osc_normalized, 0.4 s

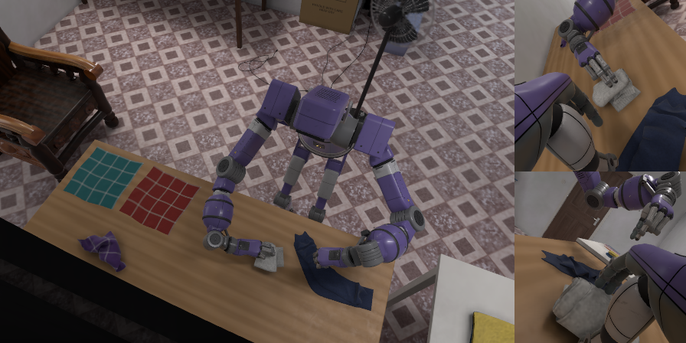R 540 -31 838, -16 50 -85, -26 81 53, 63, tips 15 8 125, 24 86 125, 6 86 125, -10 40 66. L 512 194 962, 1 0 -100, -26 97 0, 24, tips 15 -19 124, 15 -74 125, 7 -43 74, -10 -40 66. Base. Camera 948 116 2184, -47 -21 -86, -43 90 1

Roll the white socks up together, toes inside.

[0.001, 0.010, -0.010, 0.000, 0.000, 0.000, 0.25, 0.000, 0.086, 0.000, 0.000, -0.099, 0.000, 0.000, -0.098, 0.000, 0.000, 0.000, 0.000, 0.000, 0.000, 0.000, 0.000, 0.000, 0.000, 0.50, 0.000, 0.000, 0.000, 0.000, 0.000, 0.000, 0.000, 0.000, 0.000, 0.000, 0.000, 0.000, 0.000, 0.000, 0.000]
